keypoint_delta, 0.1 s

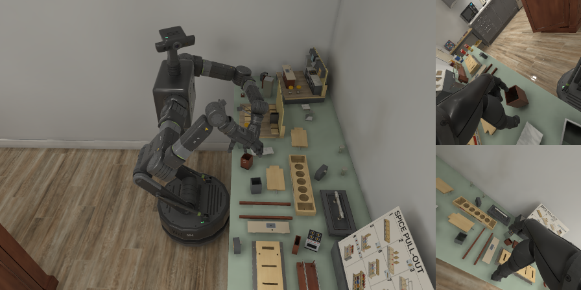R 73 903 902, 0 100 0, 100 0 -5, 96, tips 15 -12 123, 21 106 124, 4 106 125, -13 107 122, -28 104 102. L 121 1211 1238, 0 100 1, 41 -1 91, 42, tips 15 -7 124, 15 -86 125, 6 -44 74, -10 -40 66, -21 -39 59. Base. Camera 2124, -2 69 72, 100 3 0

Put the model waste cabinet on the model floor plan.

R500500500 L493510470503501491495501505t500500500i500500500m500500500r500500500l500500500 B500500500
